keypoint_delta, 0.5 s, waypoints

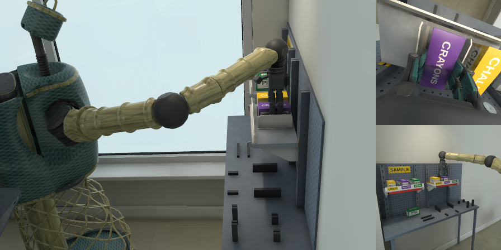R 274 765 1499, 0 100 1, 10 -1 100, 55. Base. Camera 1898, -4 48 88, 100 9 0

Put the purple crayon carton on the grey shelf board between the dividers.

R498504501501500503502501494 B500500500
